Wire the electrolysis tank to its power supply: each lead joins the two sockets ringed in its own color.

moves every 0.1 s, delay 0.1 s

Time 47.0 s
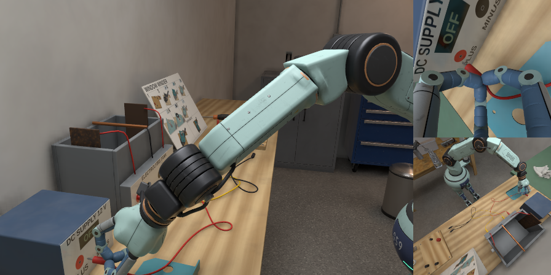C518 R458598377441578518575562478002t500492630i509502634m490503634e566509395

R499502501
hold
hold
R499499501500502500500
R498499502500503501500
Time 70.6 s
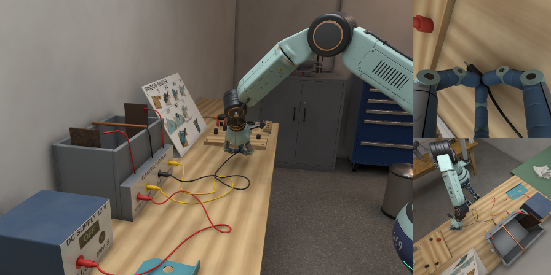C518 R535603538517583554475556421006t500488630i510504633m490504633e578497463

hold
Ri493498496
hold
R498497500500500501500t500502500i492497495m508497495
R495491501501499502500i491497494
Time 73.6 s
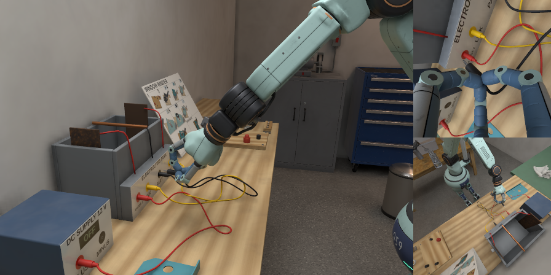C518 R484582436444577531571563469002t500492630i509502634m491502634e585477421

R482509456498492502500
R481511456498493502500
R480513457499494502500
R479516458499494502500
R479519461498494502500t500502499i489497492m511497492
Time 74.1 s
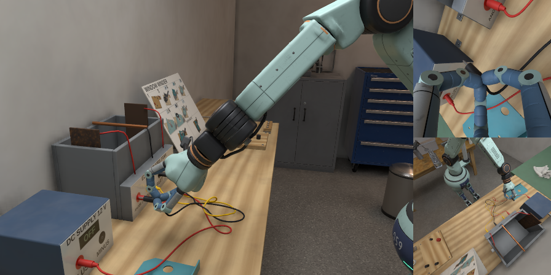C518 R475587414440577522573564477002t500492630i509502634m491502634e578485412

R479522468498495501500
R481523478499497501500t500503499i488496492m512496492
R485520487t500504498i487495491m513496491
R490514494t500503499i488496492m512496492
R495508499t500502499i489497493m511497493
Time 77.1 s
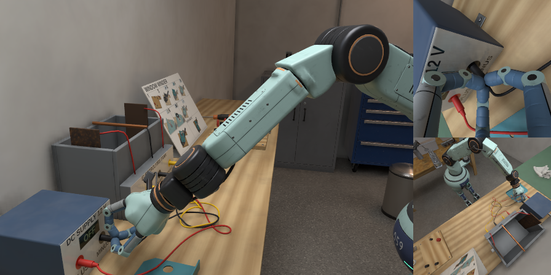C518 R454600398430569518567573483003t500495629i510507633m491507633e565505405

R498502500500500500500
hold
hold
hold
hold
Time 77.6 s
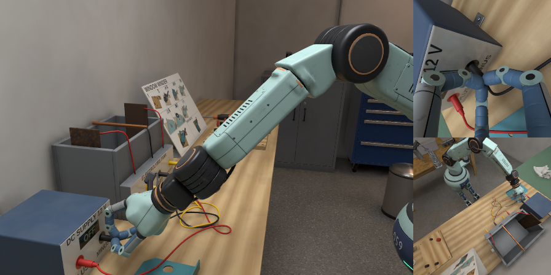C518 R454601398430569518567572483002t500494629i510504634m491504634e565505405

R499501500
hold
hold
hold
hold
R500500500
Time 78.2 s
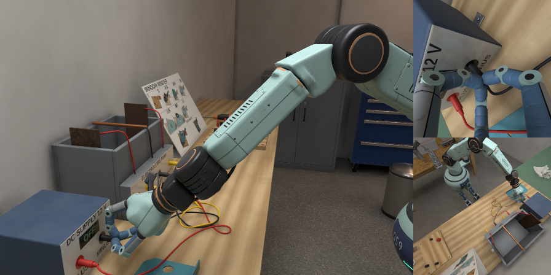C518 R454601398430569518567573483001t500493630i509503634m491503634e565505405

hold
Rm514494490
R499500500
R498500500i487495490m513495490
R497500501t500499500i492498494m507498494
R496500501t500494502i500502497m500502497
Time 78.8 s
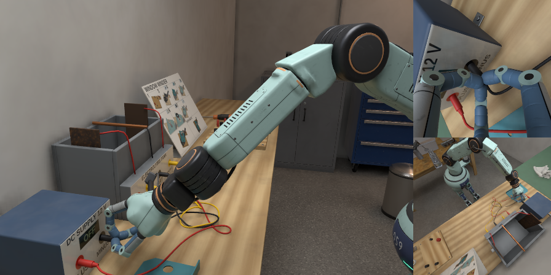C518 R455601398430569518567573483001t500493630i509503634m491503634e565505405

R496500501t500492503i504505499m496504499
Ri504504499m496504499
Rt500495502i504504500m496504500
Ri502501500m498502500
Rt500499500m499500500
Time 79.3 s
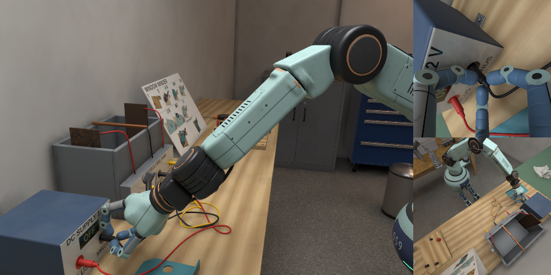C518 R453601398430569518567573483016t500484633i514508632m487508632e565505405

R500499500t500498500i502501500m498500500
R502498499
R505496499m499501500
R509493498
R519485495t500491500i508504500m492505500
R535472491t500483504i517510507m482510507
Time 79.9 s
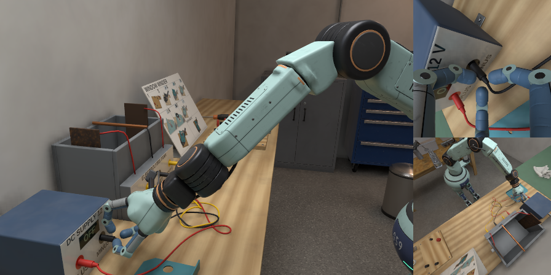C518 R455599398430569518567573483019t500483633i515509632m485509632e566503405

R546463489t500482506
R545464490
R537471492
R525481494m499501500
R514489497
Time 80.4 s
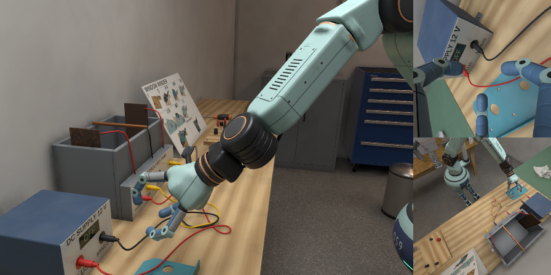C518 R476582393429568517566573484058t500463639i532519639m468518639e582482405

R506495499500500499500
hold
hold
hold
hold
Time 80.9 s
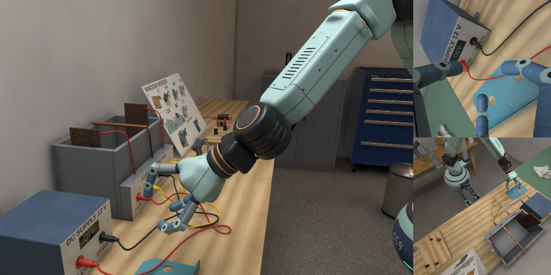C518 R480579392430569517567573483059t500463639i532519639m468519639e585479406

hold
hold
hold
hold
hold
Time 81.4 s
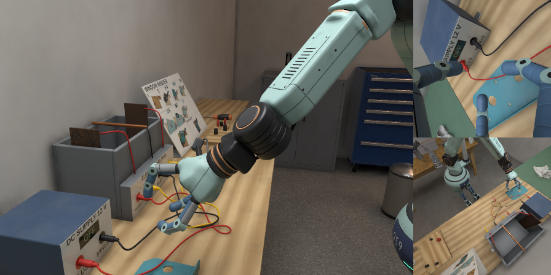C518 R480579392430569517567573484059t500463639i532519639m468519639e585479406

hold
hold
hold
hold
hold
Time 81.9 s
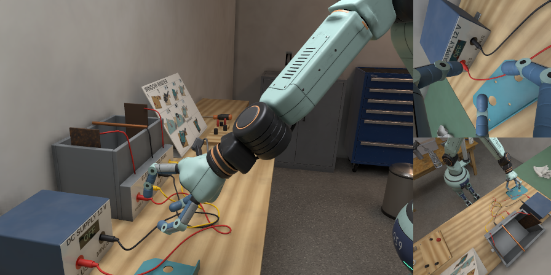C518 R480579392430569517567573484059t500463639i532519639m468519639e585479406

done
